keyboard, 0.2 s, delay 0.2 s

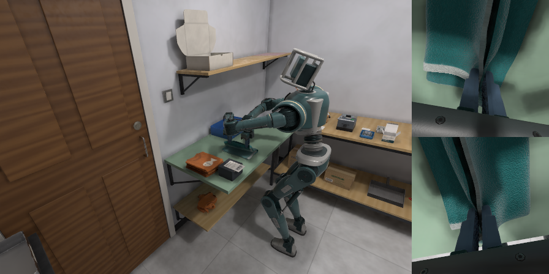R 259 729 1320, 1 100 2, 65 -2 76, 7. L 141 731 1411, 2 100 1, -64 2 -76, 7. Base. Camera 806, -3 43 90, 100 7 0

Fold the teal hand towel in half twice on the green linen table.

R> d6 r11 w9 x2 L> d7 r11 w9 j1 x2
